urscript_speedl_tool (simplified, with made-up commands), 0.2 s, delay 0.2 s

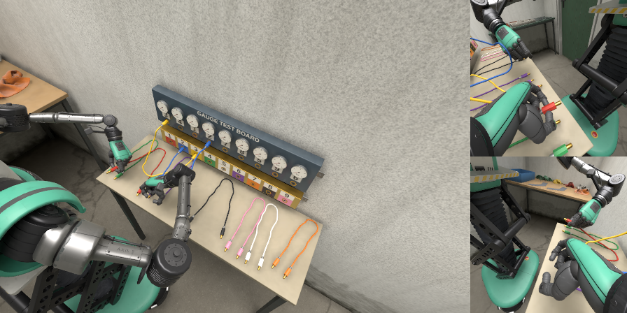R -269 879 466, -25 89 -37, -85 -3 52, 15, tips 17 26 107, 17 68 108, 6 44 74, -10 40 66, -21 39 60. L -461 901 619, -30 89 -36, -77 0 63, 3, tips 18 -35 105, 18 -60 106, 6 -46 62, -11 -43 55, -22 -42 50. Base. Camera 967, 7 77 63, 100 -8 0

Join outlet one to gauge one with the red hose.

right: speedl(in_tool([-0.022, 0.064, -0.008, -0.35, -0.02, 0.71]), a=5)
right: rq_move(217)
right: set_thumb([0.000, 0.000, 0.000])
right: set_index([0.000, 0.000, 0.000])
right: set_middle([0.000, 0.000, 0.000])
right: set_ring([0.000, 0.000, 0.000])
right: set_little([0.000, 0.000, 0.000])
left: speedl(in_tool([0.000, 0.000, 0.000, 0.00, 0.00, 0.00]), a=5)
left: rq_move(255)
left: set_thumb([0.000, 0.000, 0.000])
left: set_index([0.000, 0.000, 0.000])
left: set_middle([0.000, 0.000, 0.000])
left: set_ring([0.000, 0.000, 0.000])
left: set_little([0.000, 0.000, 0.000])
set_base([0.000, 0.000, 0.00])
